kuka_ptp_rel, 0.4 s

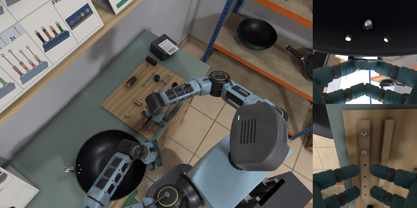R joints 69 10 -83 92 66 -101 62, 417 10 61, 4 -14 -99, 95 31 0, 13, tips 19 -14 109, 19 15 109, -19 15 110, -19 -15 109. L joints 58 74 -80 139 -82 61 32, 258 114 87, -23 -53 -82, 91 -41 0, 20, tips 19 18 108, 19 -18 108, -19 -5 107, -19 5 107. Torso joints 726. Base. Camera 105 348 1090, 32 -34 -88, -60 -80 9

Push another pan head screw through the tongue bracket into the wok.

R: PTP_REL {A1 -2.35, A2 0.14, A3 -2.07, A4 -1.19, A5 -2.65, A6 3.29, A7 -0.84}
R: GRIP(12.9)
L: GRIP(4.6)
